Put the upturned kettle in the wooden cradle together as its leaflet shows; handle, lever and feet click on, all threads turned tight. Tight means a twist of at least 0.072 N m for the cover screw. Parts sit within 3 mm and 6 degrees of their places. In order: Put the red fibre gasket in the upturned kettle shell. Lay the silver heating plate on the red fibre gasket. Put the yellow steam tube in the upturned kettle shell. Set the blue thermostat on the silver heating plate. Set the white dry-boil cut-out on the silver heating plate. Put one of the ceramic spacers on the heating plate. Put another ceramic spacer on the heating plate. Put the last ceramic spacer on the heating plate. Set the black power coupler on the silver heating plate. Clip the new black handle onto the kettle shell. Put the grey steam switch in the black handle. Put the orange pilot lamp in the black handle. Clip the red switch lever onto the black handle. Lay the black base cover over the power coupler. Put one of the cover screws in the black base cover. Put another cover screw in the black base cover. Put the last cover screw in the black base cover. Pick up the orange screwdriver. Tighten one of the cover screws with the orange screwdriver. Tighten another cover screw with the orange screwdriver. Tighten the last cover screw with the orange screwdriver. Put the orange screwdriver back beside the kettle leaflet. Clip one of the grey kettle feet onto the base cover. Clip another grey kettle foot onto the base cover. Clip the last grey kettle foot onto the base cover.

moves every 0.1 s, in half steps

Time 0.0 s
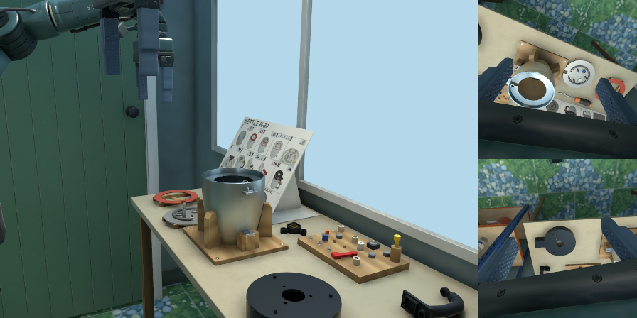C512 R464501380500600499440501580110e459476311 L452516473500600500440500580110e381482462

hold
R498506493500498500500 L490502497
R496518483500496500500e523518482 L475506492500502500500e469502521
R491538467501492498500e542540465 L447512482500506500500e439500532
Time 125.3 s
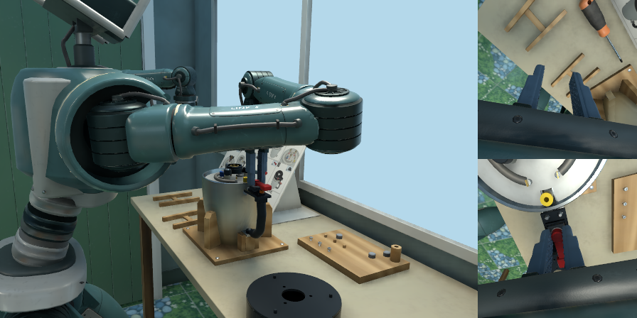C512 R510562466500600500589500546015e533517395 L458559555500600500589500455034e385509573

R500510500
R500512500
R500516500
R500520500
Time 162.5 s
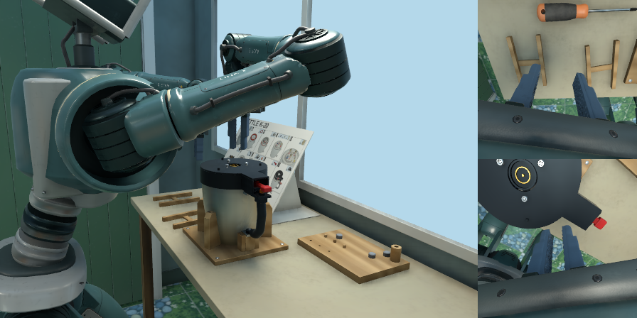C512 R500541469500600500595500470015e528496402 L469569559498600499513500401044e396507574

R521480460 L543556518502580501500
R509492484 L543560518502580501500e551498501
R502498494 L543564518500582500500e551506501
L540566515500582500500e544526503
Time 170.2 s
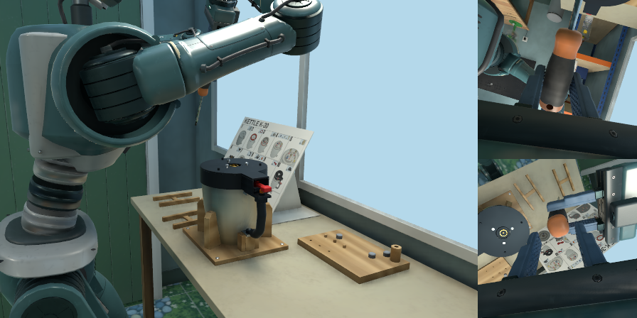C512 R481491507477588541476454585046e523479426 L479503510524546414595508531032e392483572

R490540521
R489544522
R489544522
R490540521
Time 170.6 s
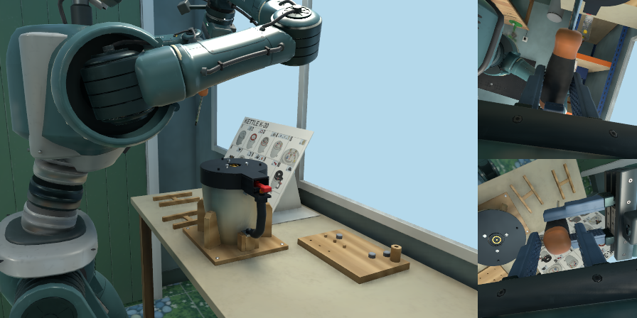C512 R479500512477588541475454585046e523484429 L479503510524546414595508531032e392483572

R491536516
R493524512
R496516507
hold
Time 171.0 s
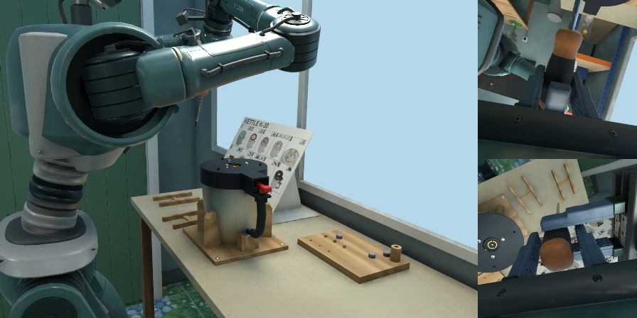C512 R478505514477588541475454585046e523487431 L478503510524546414595508531032e392483572

hold
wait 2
R500500500502500501460
R500500500502500501460
R500500500500500500460
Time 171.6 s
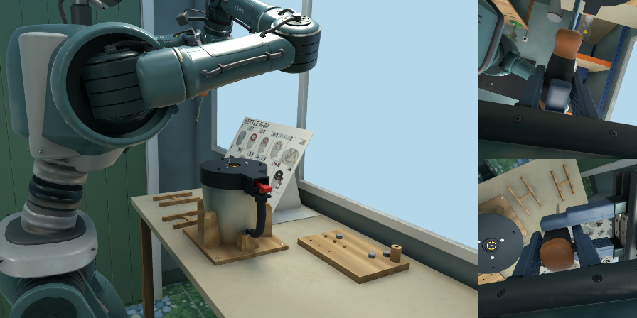C512 R478505514477588542475453585034e523487430 L479503510524546414595508531032e392483572

R500500500500500500466
hold
hold
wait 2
L500500500500500500514
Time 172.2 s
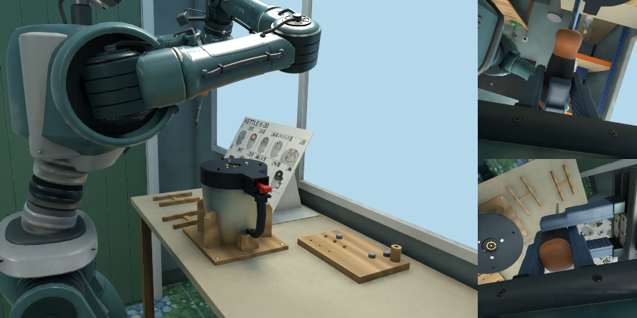C512 R478505514477588542475453585029e523487430 L479503510524546414595509531032e393483572

hold
hold
hold
L496492515
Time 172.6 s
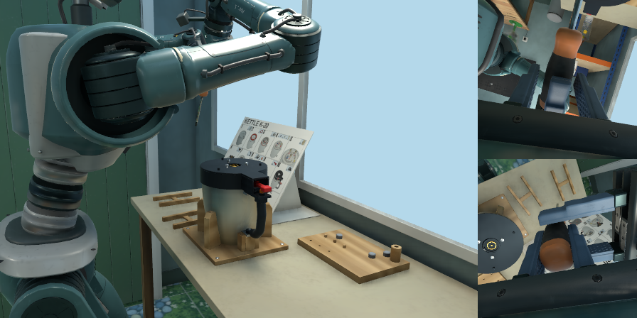C512 R478505514477588542475453585029e523487430 L479503510524546414595509531046e393483572

L488478542
L484468560
L480466564
R498490499 L486474548
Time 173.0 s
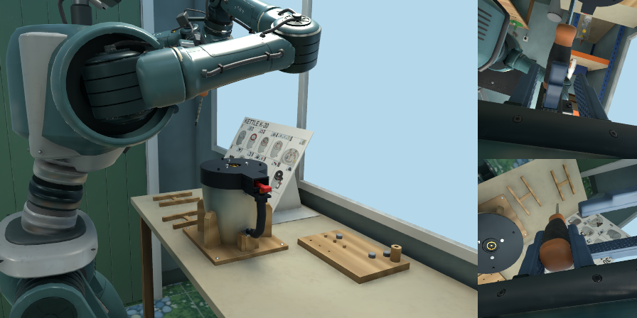C512 R478505514477588542475453585029e523487430 L475498521524546414595508531046e389486572

R498474499 L494486523
R500470497497488497500
R504480493492470494500
R510498482486448488500
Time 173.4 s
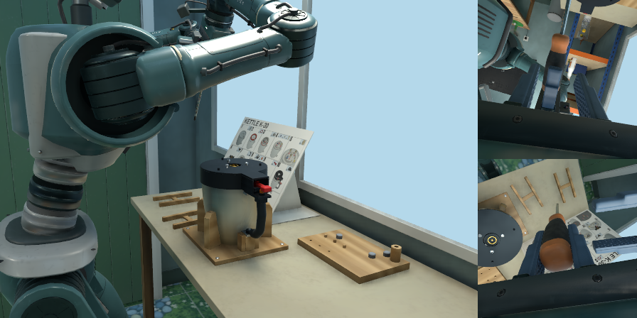C512 R478500513475589537466456583029e521484432 L474496524524546414595508531046e388486572

R520516470483430483500
R528528463484420479500e491498514
R532534462487416476500e492474501
R535532464491416474500e490452487
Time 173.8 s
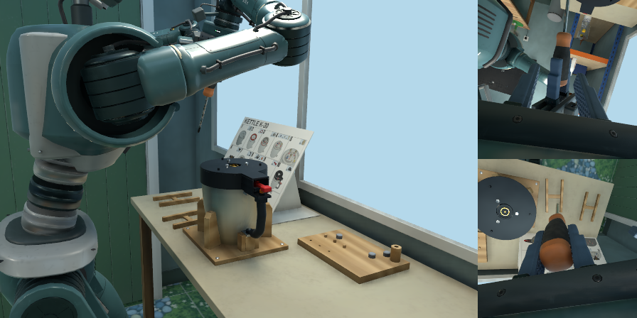C512 R483506506475596511420473554029e519483435 L475496524524546414595509531046e388486572

R538530464495416472500e494460485
R535530467498418472500e501486490
R533532473502420473500e508504491
R525526482502434478500
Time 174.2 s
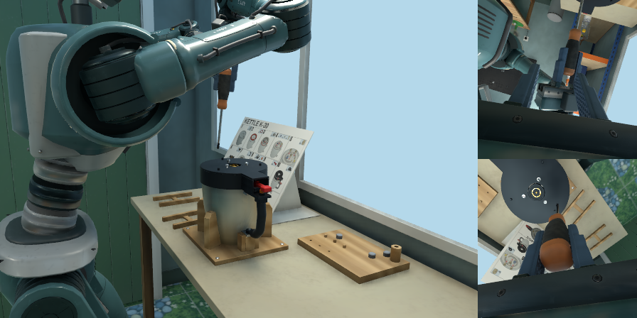C512 R491512499493600499400493497029e520479432 L475496524524546414595509531046e388486572

R516516490503454484500
R505510497502474491500
hold
hold
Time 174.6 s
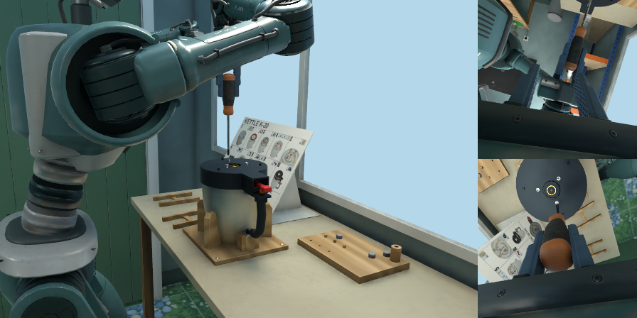C512 R493515498501600500403501475029e520480431 L475496524524546414595509531046e388486572

hold
R500506500
R502518501
R504524501
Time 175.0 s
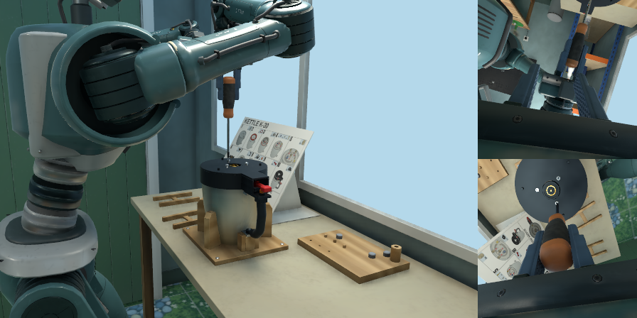C512 R493518498500600500403500475029e521481431 L474496524524546414595509531046e388486572

R503520500
R500514500500520500500
R500512500500556500500
R502510501500582500500
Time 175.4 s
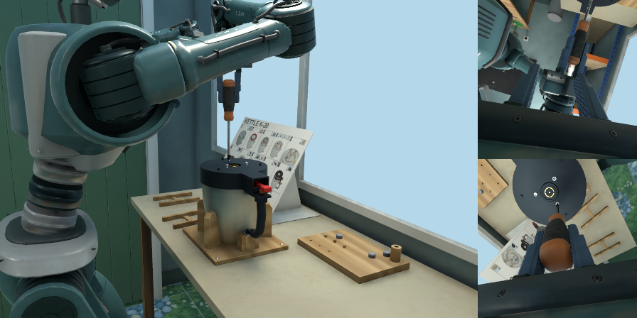C512 R493519498501600500400501501029e521481431 L474496524524546414595508531046e388486572

R502508501500592500500
R502506501500594500500
R500506500500594500500
R500506500500594500500
